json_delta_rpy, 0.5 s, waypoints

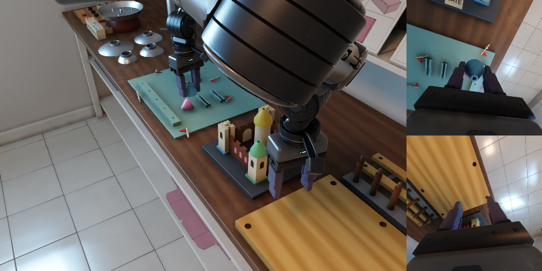R 300 -340 222, 0 0 -100, -99 -11 0, 57. L 172 195 145, 3 -8 -100, -89 -45 1, 43. Base. Camera 67 -816 748, 11 78 -61, 98 -17 -4

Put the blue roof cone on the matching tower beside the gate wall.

{"right": {"position": {"x": 0.0, "y": -0.3, "z": -0.2}}, "left": {"position": {"x": 62.4, "y": -118.7, "z": 13.3}, "rotation": {"roll": 4.6, "pitch": 1.8, "yaw": -0.1}, "grip": 0.39}, "base": {"forward": -0.1, "left": 0.0, "turn_left": 0.0}}
